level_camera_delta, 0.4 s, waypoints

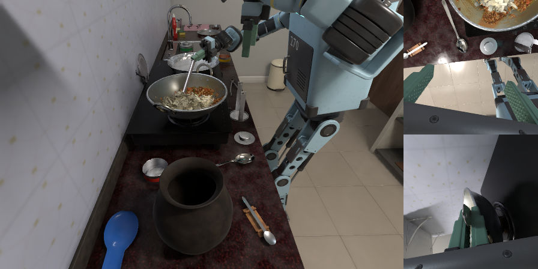R -40 373 1044, -72 22 -66, 5 96 27, 5. L 143 211 692, 0 100 -1, 33 1 94, 108. Base. Camera 1453, -1 62 78, 100 1 0

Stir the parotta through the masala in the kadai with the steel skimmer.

R503496501500501498495 L500500500 B500500500
